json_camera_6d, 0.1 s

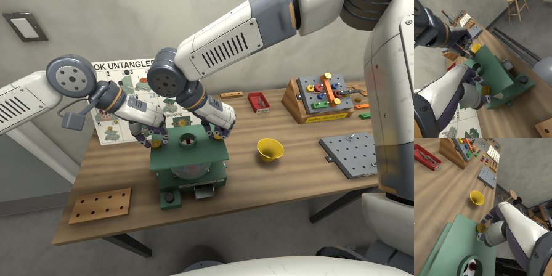R 32 -10 479, 0 66 75, 100 -3 2, 11, tips 14 29 124, 15 65 125, 7 45 62, -10 42 56, -22 42 51. L -140 12 457, 0 65 76, -99 10 -9, 15, tips 18 -26 125, 15 -67 126, 6 -45 62, -10 -43 56, -22 -42 51. Base. Head -10 49. Camera 524, 0 -66 -75
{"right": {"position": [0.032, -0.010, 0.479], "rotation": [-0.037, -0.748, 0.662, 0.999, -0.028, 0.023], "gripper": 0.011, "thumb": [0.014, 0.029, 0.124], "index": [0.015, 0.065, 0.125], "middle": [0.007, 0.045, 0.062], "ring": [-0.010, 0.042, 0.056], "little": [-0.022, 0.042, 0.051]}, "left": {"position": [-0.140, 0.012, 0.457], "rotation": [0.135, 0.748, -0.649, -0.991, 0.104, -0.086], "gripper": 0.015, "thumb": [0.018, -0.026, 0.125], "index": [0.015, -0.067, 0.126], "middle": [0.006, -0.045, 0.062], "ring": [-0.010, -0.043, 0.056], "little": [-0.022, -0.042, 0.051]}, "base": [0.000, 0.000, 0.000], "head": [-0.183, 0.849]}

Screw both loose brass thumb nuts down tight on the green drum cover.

{"right": {"position": [0.033, -0.011, 0.478], "rotation": [-0.102, -0.745, 0.659, 0.995, -0.077, 0.066], "gripper": 0.015, "thumb": [0.014, 0.026, 0.124], "index": [0.015, 0.068, 0.125], "middle": [0.007, 0.045, 0.063], "ring": [-0.011, 0.042, 0.056], "little": [-0.021, 0.041, 0.052]}, "left": {"position": [-0.141, 0.003, 0.447], "rotation": [0.157, 0.746, -0.647, -0.988, 0.121, -0.100], "gripper": 0.025, "thumb": [0.017, -0.020, 0.125], "index": [0.015, -0.074, 0.126], "middle": [0.006, -0.044, 0.067], "ring": [-0.010, -0.042, 0.059], "little": [-0.022, -0.041, 0.054]}, "base": [0.000, 0.000, 0.000], "head": [-0.185, 0.849]}
